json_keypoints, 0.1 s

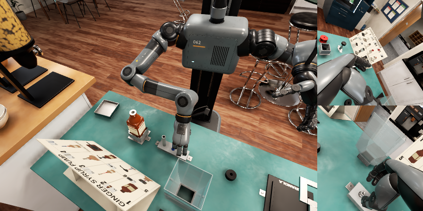R 548 -16 842, -1 2 -100, 100 5 -1, 37, tips 16 20 123, 26 73 124, 6 74 125, -13 40 66. L 481 275 1128, 75 -61 -26, -53 -78 32, 96, tips 17 13 122, 29 -106 124, 6 -107 125, -18 -107 121. Base. Camera 886 31 1523, -60 -26 -76, -33 94 -6
{"right": {"points": [549.5, -18.5, 961.7, 519.2, -17.9, 842.1, 576.4, -14.8, 841.4], "thumb": [16.3, 19.5, 123.1], "index": [25.9, 73.1, 124.4], "middle": [5.6, 73.6, 124.5], "ring": [-13.1, 40.2, 66.2]}, "left": {"points": [391.0, 348.3, 1158.7, 449.5, 229.2, 1146.2, 511.5, 320.0, 1109.1], "thumb": [16.8, 12.6, 122.0], "index": [29.1, -105.9, 123.5], "middle": [5.6, -106.9, 124.6], "ring": [-18.0, -107.0, 121.0]}, "base": [0.0, 0.0, 0.000]}

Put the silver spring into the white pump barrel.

{"right": {"points": [549.0, -15.3, 953.0, 519.1, -18.3, 833.3, 576.6, -14.6, 832.7], "thumb": [16.4, 19.0, 122.9], "index": [26.1, 73.2, 124.4], "middle": [5.6, 73.9, 124.1], "ring": [-13.2, 40.2, 66.3]}, "left": {"points": [390.9, 348.2, 1158.6, 449.4, 229.1, 1146.2, 511.4, 319.8, 1109.1]}, "base": [0.2, 0.0, 0.000]}
